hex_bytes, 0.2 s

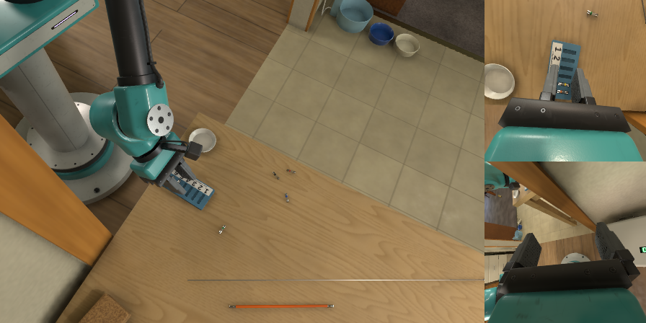R -516 624 208, 82 56 -13, -41 41 -82, 94. L -58 732 283, 52 80 -30, -50 0 -87, 25. Camera 767, 8 91 41, 100 -9 0

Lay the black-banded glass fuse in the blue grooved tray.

8008008008008008000008A978880988C80672FBAB
